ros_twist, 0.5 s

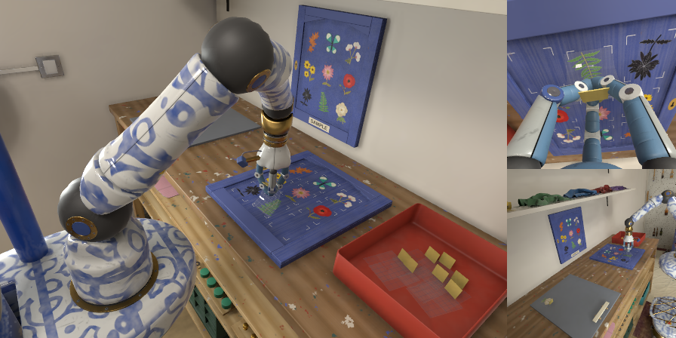R 486 55 73, 1 2 -100, 62 78 2, 0, tips 0 -5 145, 7 2 146, -6 5 146. Base. Camera 10 -493 593, 51 68 -53, 81 -59 3

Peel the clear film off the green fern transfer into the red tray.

twist: {linear: {x: -0.038, y: -0.002, z: 0.096}, angular: {x: -0.02, y: 0.00, z: 0.05}}
gripper: {position: 0.022}
thumb: {thumb_x: 0.000, thumb_y: 0.000, thumb_z: 0.000}
index: {index_x: 0.000, index_y: 0.000, index_z: 0.000}
middle: {middle_x: 0.000, middle_y: 0.000, middle_z: 0.000}
cmd_vel: {linear: {x: 0.000, y: 0.000}, angular: {z: 0.000}}
